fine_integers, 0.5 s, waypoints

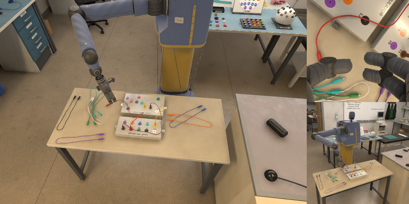R 650 -541 148, 10 25 -96, 86 46 21, 17, tips 0 -20 159, 15 19 160, -15 19 160. Base. Camera 1591 -227 1249, -64 -1 -77, -1 100 0
64970,-54053,14815,-15553,-26505,-4223,1696,0,-2048,15863,1517,1886,16004,-1517,1909,16045,0,0,0

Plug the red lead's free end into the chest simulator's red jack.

57753,-59555,6579,-13894,-29379,813,1743,0,-2096,15884,1517,1950,15967,-1517,1902,16052,-1,-7,-5
